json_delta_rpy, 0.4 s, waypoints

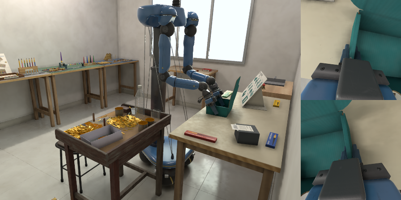R 498 -149 28, 56 4 -83, 6 -100 0, 14. L 480 86 27, 55 4 -83, 7 -100 0, 13. Base. Camera 908 -1681 596, -53 79 -30, 83 56 2

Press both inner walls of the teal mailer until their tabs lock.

{"right": {"position": {"x": -0.1, "y": -2.7, "z": -17.7}, "rotation": {"roll": 0.3, "pitch": -0.7, "yaw": -0.2}, "grip": 0.11}, "left": {"position": {"x": 2.1, "y": 3.5, "z": -6.6}, "rotation": {"roll": 0.1, "pitch": -1.4, "yaw": -0.1}, "grip": 0.12}, "base": {"forward": 0.0, "left": -0.1, "turn_left": 0.0}}
